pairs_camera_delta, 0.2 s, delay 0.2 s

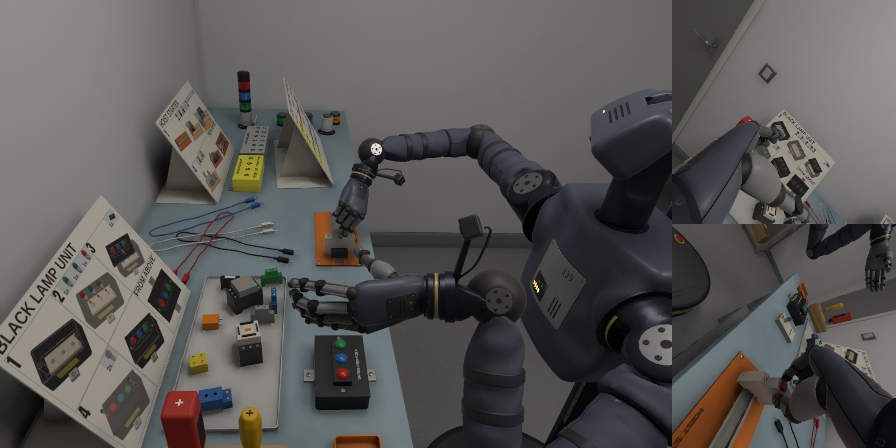R 15 19 1213, -50 75 44, 5 53 -84, 4, tips 15 33 124, 16 59 125, 6 45 63, -10 43 56, -22 42 51. L -9 64 650, -67 -28 69, 74 -37 57, 96, tips 15 12 123, 21 -106 124, 4 -106 125, -13 -107 122, -28 -104 102. Base. Camera 753, 5 -84 -54

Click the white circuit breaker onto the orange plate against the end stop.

R: position x=+0 y=+14 z=+7 rotation rx=-0.5 ry=-0.7 rz=+1.1 grip=-4 thumb thumb_x=+4 thumb_y=+35 thumb_z=-17 index index_x=+7 index_y=-34 index_z=-19 middle middle_x=+0 middle_y=+0 middle_z=+0 ring ring_x=+0 ring_y=+0 ring_z=+0 little little_x=+0 little_y=+0 little_z=+0 | L: position x=+0 y=+0 z=+0 | base forward=+0 left=+0 turn_left=+0.0
